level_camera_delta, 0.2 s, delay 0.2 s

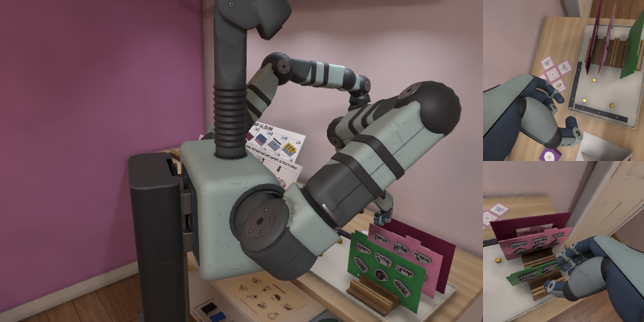R 332 429 802, -9 89 45, 94 23 -25, 26, tips 13 20 105, 18 59 105, 3 59 105, -11 59 102. L 355 344 1060, -54 81 -21, -83 -56 0, 15, tips 14 -20 90, 14 -59 91, 5 -37 62, -9 -34 55. Base. Camera 690, 0 34 94, 100 0 0

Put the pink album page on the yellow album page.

R514503500495489496501t500500501i500500500m500499499r500500500 L499500501500500500501t500501500i500500500m500500500r500500500 B500500500
